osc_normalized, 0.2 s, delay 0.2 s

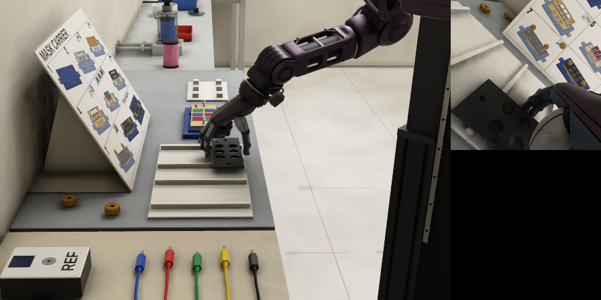R 170 -387 24, 0 0 -100, 72 -69 0, 66, tips 13 0 105, 20 79 105, 5 79 105, -8 34 55, -18 33 50. Base. Camera 1046 426 522, -67 -63 -38, -69 73 1

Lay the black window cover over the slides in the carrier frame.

[-0.002, -0.003, -0.001, 0.000, 0.000, 0.000, -0.52, -0.001, 0.019, -0.001, -0.001, -0.043, 0.002, 0.000, -0.032, 0.000, 0.000, 0.000, 0.000, 0.000, 0.000, 0.000, 0.000, 0.000, 0.000]
